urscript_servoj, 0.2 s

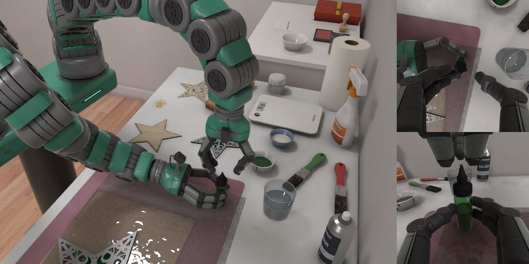R joints -15 18 25 35 -32 -28 55, 730 -46 41, 96 24 -17, 24 -97 0, 20, tips 0 -18 146, 12 19 146, -12 21 147. L joints -45 21 16 5 -14 32 -151, 735 -45 126, 0 0 -100, 97 24 0, 38, tips 0 28 146, 12 -27 147, -12 -27 147. Camera 965 -598 678, -38 70 -61, 88 48 0
servoj([-0.2540, 0.3151, 0.4312, 0.6078, -0.5543, -0.4853, 0.9545]) # right
rq_move(214) # right
set_thumb([0.000, -0.018, 0.146]) # right
set_index([0.012, 0.019, 0.146]) # right
set_middle([-0.012, 0.021, 0.147]) # right
servoj([-0.7806, 0.3653, 0.2737, 0.0824, -0.2404, 0.5521, -2.6306]) # left
rq_move(178) # left
set_thumb([0.000, 0.028, 0.146]) # left
set_index([0.012, -0.027, 0.147]) # left
set_middle([-0.012, -0.027, 0.147]) # left

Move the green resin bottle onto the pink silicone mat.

servoj([-0.2474, 0.3145, 0.4290, 0.6097, -0.5551, -0.4863, 0.9529]) # right
rq_move(208) # right
set_thumb([0.000, -0.019, 0.146]) # right
set_index([0.012, 0.020, 0.146]) # right
set_middle([-0.012, 0.023, 0.147]) # right
servoj([-0.7783, 0.3643, 0.2766, 0.1033, -0.2429, 0.5245, -2.6186]) # left
rq_move(193) # left
set_thumb([0.000, 0.025, 0.146]) # left
set_index([0.012, -0.024, 0.147]) # left
set_middle([-0.012, -0.024, 0.147]) # left
